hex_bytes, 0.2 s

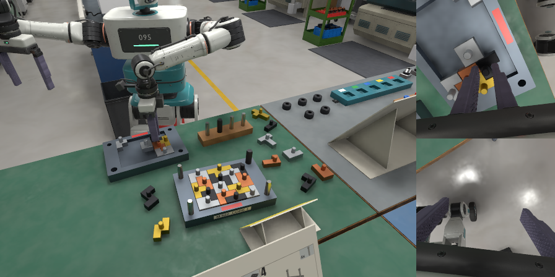R -623 419 841, 0 100 0, -97 -1 24, 128. L -198 579 741, 0 100 0, -4 0 100, 23. Base. Camera 638, -1 63 78, 100 2 0

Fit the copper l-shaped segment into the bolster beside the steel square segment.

80080080080080080000078C7DB715801801839BCA800800800
